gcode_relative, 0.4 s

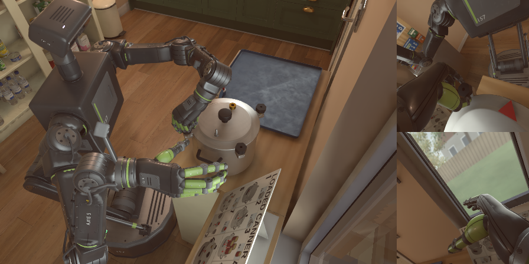R 477 -342 412, 69 68 -25, 72 -66 20, 96, tips 15 -12 123, 21 106 124, 4 106 125, -13 107 122, -28 104 102. L 393 -82 191, 0 -1 -100, 87 50 -1, 18, tips 15 -24 124, 16 -68 125, 7 -45 62, -10 -43 56, -22 -42 51. Base. Camera 524 -684 898, -10 64 -77, 99 10 -4

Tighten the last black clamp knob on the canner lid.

T1 G91 G1 X0.0 Y0.1 Z0.0
T2 G91 G1 X0.5 Y-0.1 Z2.0 A0.1 B-0.3 C3.9 S19.3
T2 M100 (thumb) -2.2 19.3 4.1
T2 M100 (index) -1.9 -17.1 3.7
